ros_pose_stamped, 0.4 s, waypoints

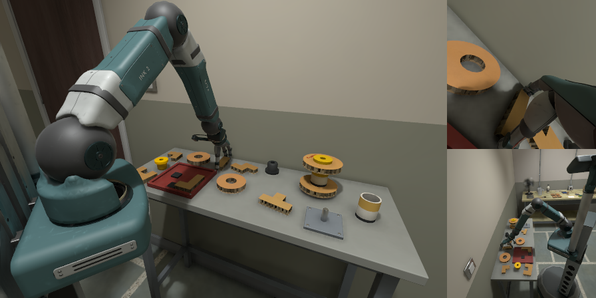R 533 338 18, 4 -3 -100, 79 61 1, 96, tips 16 -14 121, 21 104 125, 4 102 125. Base. Camera 113 -414 439, 45 81 -38, 87 -49 -1
pose: {position: {x: 0.5330, y: 0.3381, z: 0.0185}, orientation: {x: 0.439, y: 0.898, z: -0.005, w: 0.025}}
gripper: {position: 0.0960}
thumb: {thumb_x: 0.0159, thumb_y: -0.0142, thumb_z: 0.1214}
index: {index_x: 0.0211, index_y: 0.1038, index_z: 0.1249}
middle: {middle_x: 0.0041, middle_y: 0.1018, middle_z: 0.1249}
base: {forward: 0.0000, left: 0.0000, turn_left: 0.000}

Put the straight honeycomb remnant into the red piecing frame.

pose: {position: {x: 0.5376, y: 0.3439, z: 0.0183}, orientation: {x: 0.573, y: 0.814, z: 0.058, w: -0.074}}
gripper: {position: 0.0867}
thumb: {thumb_x: 0.0147, thumb_y: -0.0112, thumb_z: 0.1223}
index: {index_x: 0.0210, index_y: 0.0973, index_z: 0.1270}
middle: {middle_x: 0.0041, middle_y: 0.0996, middle_z: 0.1252}
